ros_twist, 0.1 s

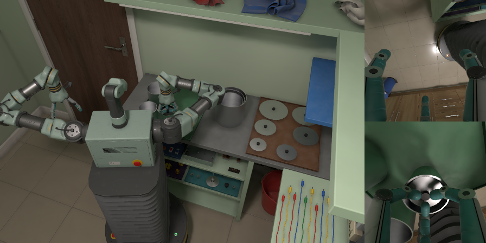R 389 -175 86, 0 0 -100, -99 -17 0, 19, tips 0 -17 131, 15 9 131, -15 9 131. L 294 370 210, 0 0 -100, 0 -100 0, 142, tips 0 82 147, 71 -41 147, -71 -41 147. Base. Camera -857 -299 1351, 68 2 -74, 0 -100 -3

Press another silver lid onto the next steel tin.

right_twist: {linear: {x: 0.000, y: 0.000, z: 0.000}, angular: {x: 0.00, y: 0.00, z: 0.00}}
right_gripper: {position: 0.025}
right_thumb: {thumb_x: 0.000, thumb_y: 0.000, thumb_z: 0.000}
right_index: {index_x: 0.000, index_y: 0.000, index_z: 0.000}
right_middle: {middle_x: 0.000, middle_y: 0.000, middle_z: 0.000}
left_twist: {linear: {x: 0.000, y: 0.000, z: 0.000}, angular: {x: 0.00, y: 0.00, z: 0.00}}
left_gripper: {position: 0.142}
left_thumb: {thumb_x: 0.000, thumb_y: 0.000, thumb_z: 0.000}
left_index: {index_x: 0.000, index_y: 0.000, index_z: 0.000}
left_middle: {middle_x: 0.000, middle_y: 0.000, middle_z: 0.000}
cmd_vel: {linear: {x: 0.000, y: 0.000}, angular: {z: 0.00}}
